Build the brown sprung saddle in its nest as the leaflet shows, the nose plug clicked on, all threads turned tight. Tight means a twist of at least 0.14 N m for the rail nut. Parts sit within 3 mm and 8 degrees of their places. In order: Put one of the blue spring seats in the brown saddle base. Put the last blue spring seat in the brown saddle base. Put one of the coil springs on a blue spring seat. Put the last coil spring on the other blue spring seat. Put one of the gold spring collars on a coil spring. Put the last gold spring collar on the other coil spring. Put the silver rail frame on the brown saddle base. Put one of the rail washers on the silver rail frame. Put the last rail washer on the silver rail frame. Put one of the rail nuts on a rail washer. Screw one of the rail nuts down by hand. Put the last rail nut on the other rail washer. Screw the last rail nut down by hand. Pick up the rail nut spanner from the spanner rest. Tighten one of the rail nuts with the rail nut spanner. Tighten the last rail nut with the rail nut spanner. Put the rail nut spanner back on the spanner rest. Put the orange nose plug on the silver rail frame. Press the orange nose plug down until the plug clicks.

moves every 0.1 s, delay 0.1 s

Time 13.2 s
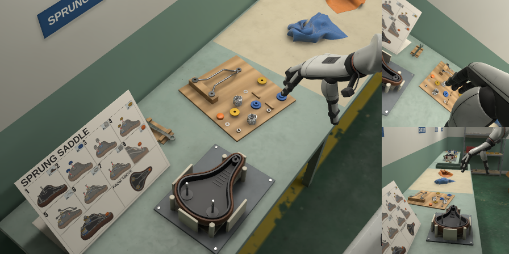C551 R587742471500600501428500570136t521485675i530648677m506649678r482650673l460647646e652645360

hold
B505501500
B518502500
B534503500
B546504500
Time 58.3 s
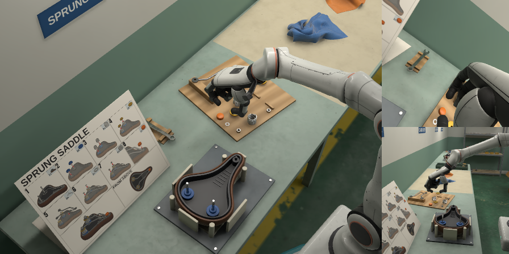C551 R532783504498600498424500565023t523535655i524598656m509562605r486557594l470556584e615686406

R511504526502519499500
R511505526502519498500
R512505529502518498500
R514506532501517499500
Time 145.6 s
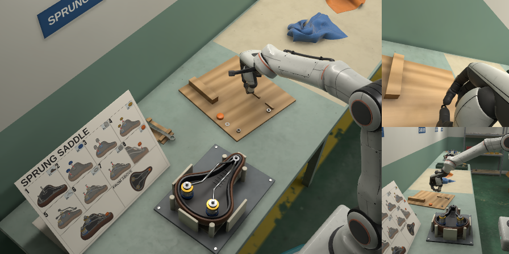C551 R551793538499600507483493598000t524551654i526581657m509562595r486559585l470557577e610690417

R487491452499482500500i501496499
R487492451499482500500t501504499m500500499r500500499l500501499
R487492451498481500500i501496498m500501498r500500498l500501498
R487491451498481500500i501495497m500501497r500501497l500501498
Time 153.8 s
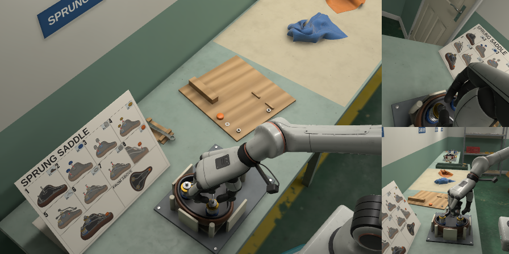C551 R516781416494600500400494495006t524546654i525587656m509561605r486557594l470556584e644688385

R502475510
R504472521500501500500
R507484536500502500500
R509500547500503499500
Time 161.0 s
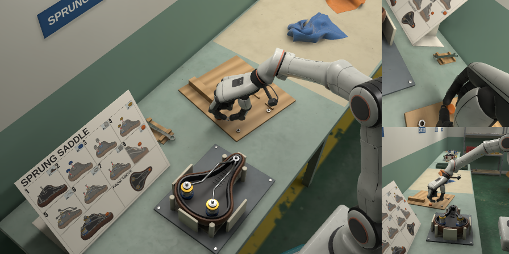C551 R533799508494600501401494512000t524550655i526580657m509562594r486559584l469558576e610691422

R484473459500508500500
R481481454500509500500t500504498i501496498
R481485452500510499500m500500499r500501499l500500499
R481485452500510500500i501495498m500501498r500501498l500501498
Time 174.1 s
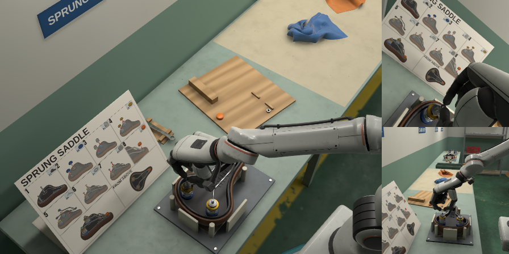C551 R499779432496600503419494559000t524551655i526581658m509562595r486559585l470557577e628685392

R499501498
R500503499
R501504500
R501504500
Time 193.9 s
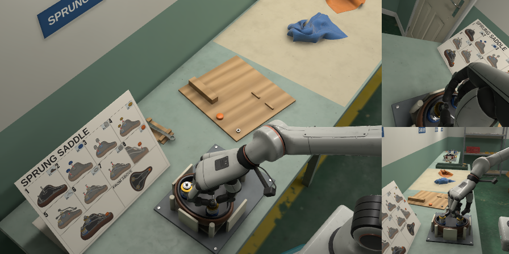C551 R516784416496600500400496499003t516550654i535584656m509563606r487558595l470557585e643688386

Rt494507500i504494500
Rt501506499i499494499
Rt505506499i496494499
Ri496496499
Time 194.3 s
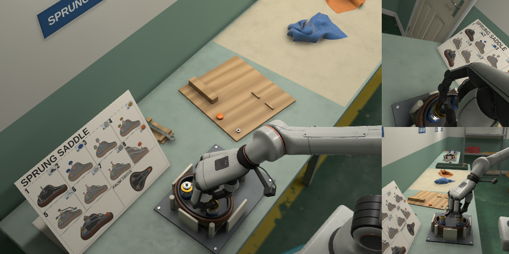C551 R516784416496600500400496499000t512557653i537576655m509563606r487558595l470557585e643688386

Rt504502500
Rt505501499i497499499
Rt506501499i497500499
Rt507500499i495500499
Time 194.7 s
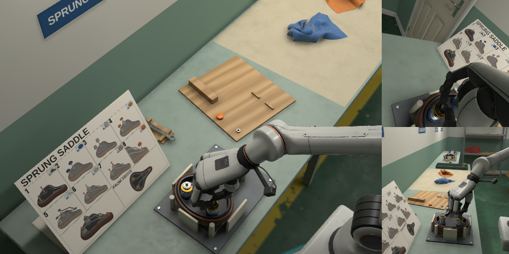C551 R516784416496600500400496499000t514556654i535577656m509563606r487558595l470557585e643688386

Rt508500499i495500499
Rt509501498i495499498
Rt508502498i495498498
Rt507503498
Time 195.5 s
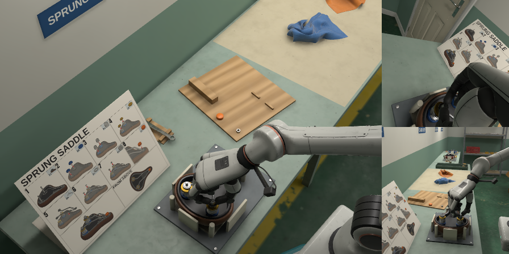C551 R516784416496600500400496499002t525550654i525583656m509563606r487558595l470557585e643688386

Rt493499500i507501500
Rt488503500i512496500
Rt487507500i512493500
Rt492507499i506494499
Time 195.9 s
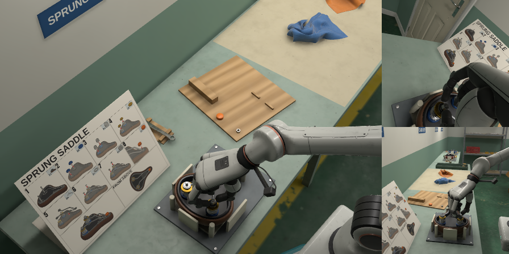C551 R516784416496600500400496499001t514551654i537582657m509563606r487558595l470557585e643688386

Rt499506500i501494499
Rt503506499i497495498
Rt505505499i496495499
hold
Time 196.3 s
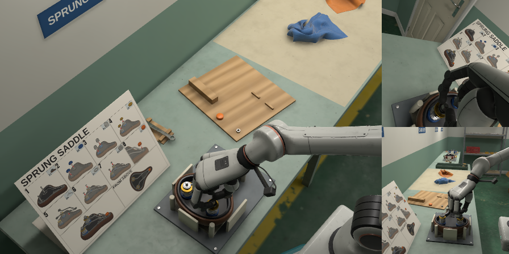C551 R516784416496600500400496499000t512557654i537576655m509563606r487558595l470557585e643688386

Rt504502499i497499499
Rt505501499
Rt507500499i496500499
Rt508500499i495500499
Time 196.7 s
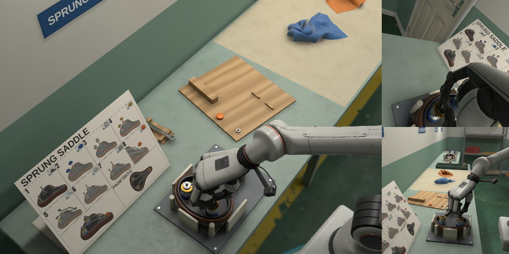C551 R516784416496600500400496499000t514556654i535578656m509563606r487558595l470557585e643688386

Rt508501499i494500499
Rt508502498i494499498
Rt507503498
Rt506504498
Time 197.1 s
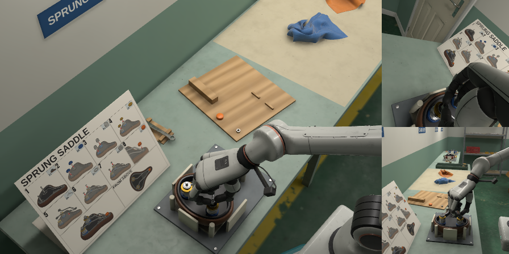C551 R516784416496600500400496499000t523552654i526581656m509563606r487558595l470557585e643688386

Rt503499500i499502500
Rt502496500i499504500
Rt500496500i500504500
Rt495497500i504502500
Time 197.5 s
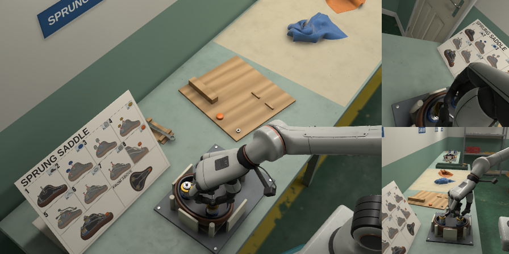C551 R516784416496600500400496499003t526549654i525584656m509563606r487558595l470557585e643688386

Rt489501500i510499500
Rt486506500i512495500
Rt490508500i509493500
Rt496507499i503494499
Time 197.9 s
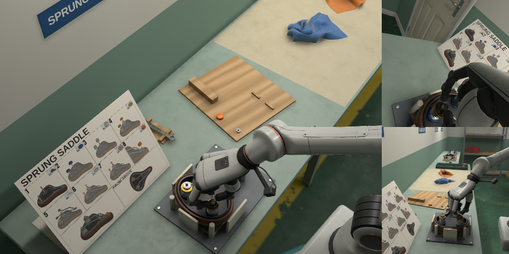C551 R516784416496600500400496499000t513552654i537582656m509563606r487558595l470557585e643688386

Rt502506499i498494499
Rt505505499i496495499
Rt505503500
hold
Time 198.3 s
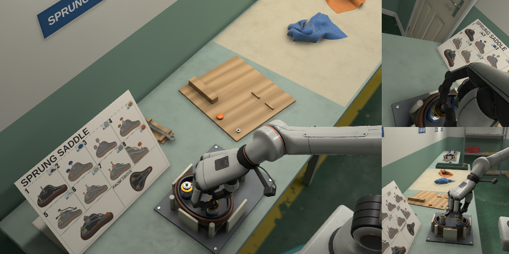C551 R516784416496600500400496499000t513557654i536576656m509563606r487558595l470557585e643688386

Rt505501499i497499499
Rt506500499i496500499
Rt507500498i495500498
Rt508501498i495500498
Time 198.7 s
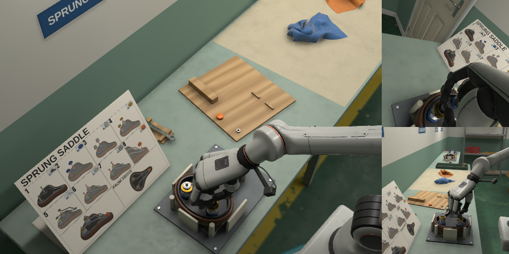C551 R516784416496600500400496499000t516554654i533579657m509563606r487558595l470557585e643688386

Rt509501498i495499498
Rt508502498i495498498
Rt507503499
Rt503500500i498501500
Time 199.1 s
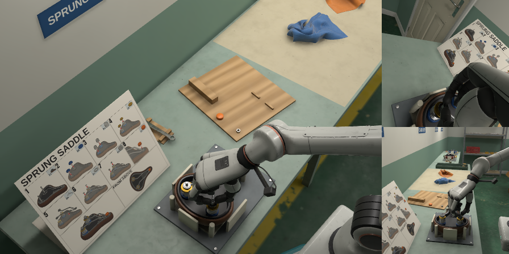C551 R516784416496600500400496499000t523552654i526581656m509563606r487558595l470557585e643688386

Rt502497500i499504500
Rt501496500i499505500
Rt498497500i503503500
Rt491500500i508500500
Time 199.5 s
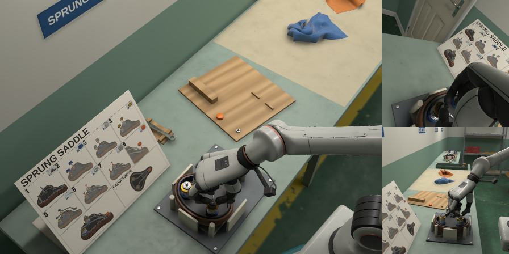C551 R516784416496600500400496499004t526549654i525586656m509563606r487558595l470557585e643688386

Rt487504500i512496500
Rt487507500i510493500
Rt493507500i505494500
Rt500506499i500494499
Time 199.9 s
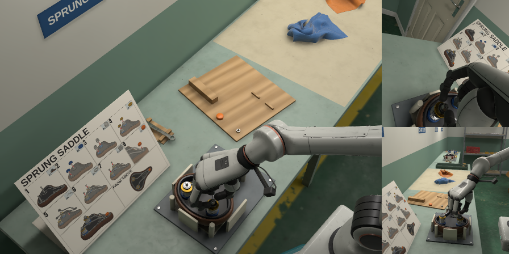C551 R516784416496600500400496499000t510554654i539580656m509563606r487558595l470557585e643688386

Rt504505499i497494498
Rt505505499i496495498
Rt504503500i497498500
Rt505501499
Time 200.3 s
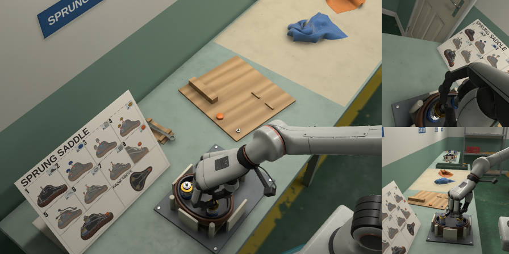C551 R516784416496600500400496499000t512557654i536576656m509563606r487558595l470557585e643688386

Rt506501499i497500499
Rt508500498i496500498
Rt508501498i494500498
Rt509501498i495499498
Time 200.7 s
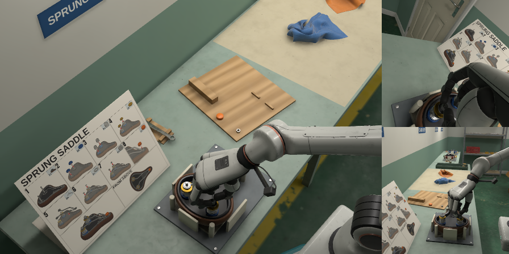C551 R516784416496600500400496499000t516554654i533579656m509563606r487558595l470557585e643688386

Rt508502499i495498499
Rt507503499
Rt505503499
Rt503498500i499502500
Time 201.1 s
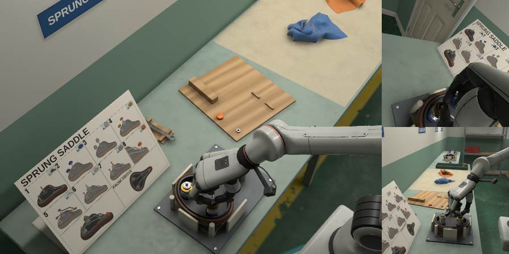C551 R516784416496600500400496499000t524552654i526581657m509563606r487558595l470557585e643688386

Rt502495500i499505499
Rt499496500i500505499
Rt493498500i505502500
Rt488503500i511498500
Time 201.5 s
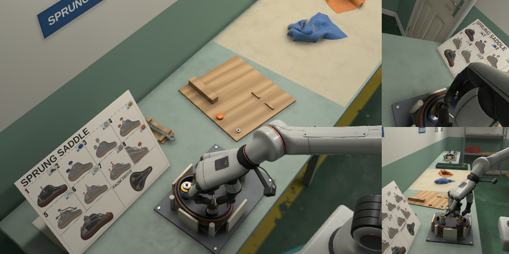C551 R516784416496600500400496499006t525548654i526586656m509563606r487558595l470557585e643688386

Rt486506500i512494500
Rt491507500i507493500
Rt498506499i502494499
Rt503506499i497494499
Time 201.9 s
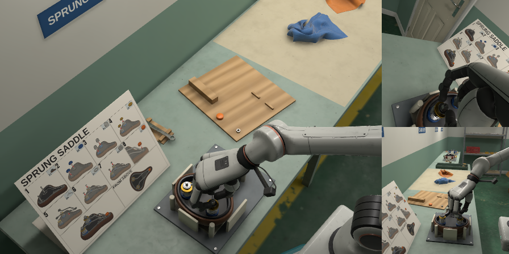C551 R516784416496600500400496499000t510554654i539579656m509563606r487558595l470557585e643688386

Rt505506499i496495499
Rt505503500
Ri498499499
Rt505501499i497499499
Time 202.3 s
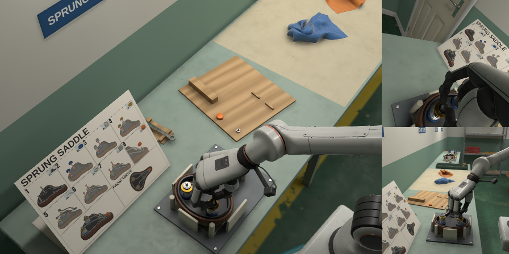C551 R516784416496600500400496499000t513557654i536576656m509563606r487558595l470557585e643688386

Rt506500499i496500499
Rt508500498i495500498
Rt509501498i495499498
Rt509502498i495499498
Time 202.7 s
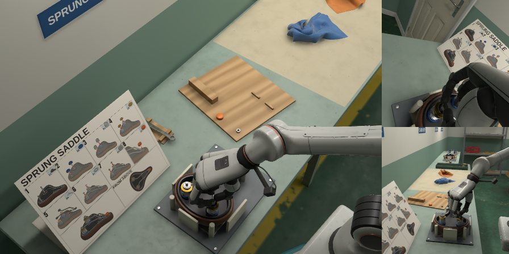C551 R516784416496600500400496499000t519553654i531580656m509563606r487558595l470557585e643688386

Rt508503498i496498498
hold
Rt503499500i498501500
Rt502496500i499504500
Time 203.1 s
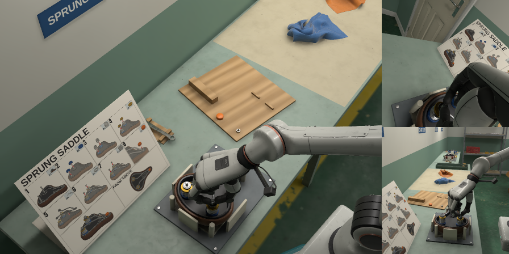C551 R516784416496600500400496499000t525552654i526582656m509563606r487558595l470557585e643688386

Rt501495500i499505500
Rt496497500i503503500
Rt490501500i509499500
Rt486505500i512495500
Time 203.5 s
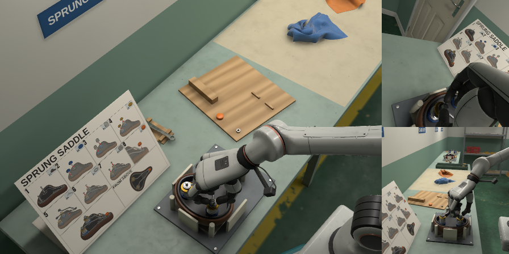C551 R516784416496600500400496499006t523548654i528586656m509563606r487558595l470557585e643688386

Rt488507500i510494500
Rt494507500i504494500
Rt501506500i499494499
Rt505506499i496494498
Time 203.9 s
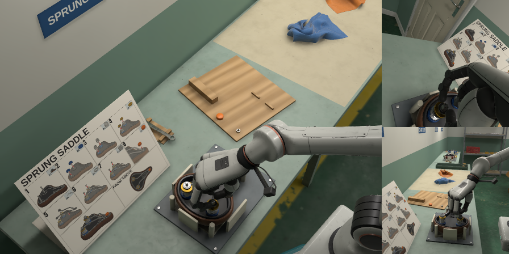C551 R516784416496600500400496499000t511556654i538578656m509563606r487558595l470557585e643688386

Rt505504499
Rt505502499
Rt505501499i497499499
Rt506500499i496500499
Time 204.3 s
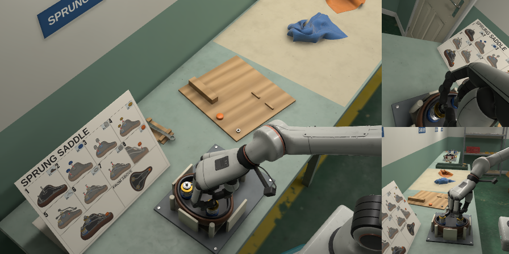C551 R516784416496600500400496499000t513556654i536577656m509563606r487558595l470557585e643688386

Rt507500499i495500499
Rt508501499i495500499
Rt509502498i495499498
Rt508502498i495498498
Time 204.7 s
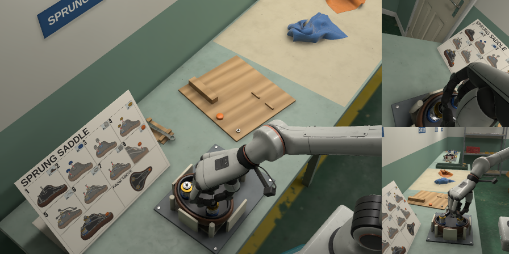C551 R516784416496600500400496499000t518553654i530580656m509563606r487558595l470557585e643688386

Rt507503498
Rt504500500i498500500
Rt502497500i499503500
Rt501495500i499505500
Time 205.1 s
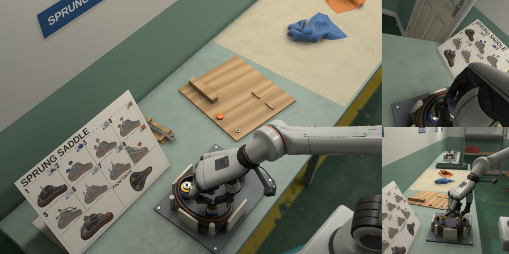C551 R516784416496600500400496499000t525551654i526582656m509563606r487558595l470557585e643688386

Rt498496500i501504500
Rt493499500i507501500
Rt488504500i512497500
Rt487507500i512494500
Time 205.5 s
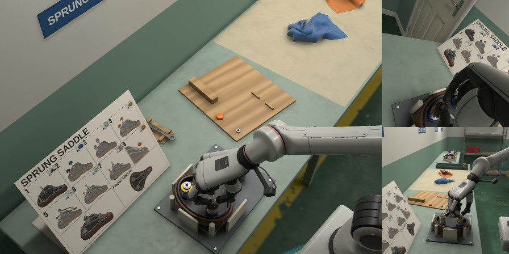C551 R516784416496600500400496499005t521548654i530586656m509563606r487558595l470557585e643688386

Rt492507500i506494500
Rt499506499i501494499
Rt504506499i497494499
Rt505505499i496495499
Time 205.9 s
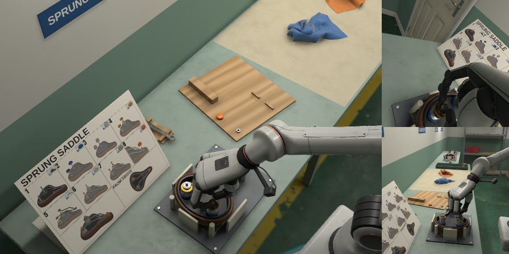C551 R516784416496600500400496499000t512557653i538577656m509563606r487558595l470557585e643688386

hold
R500500500t504502499i497499499
Rt506501499i497499499
Rt507500499i496500499
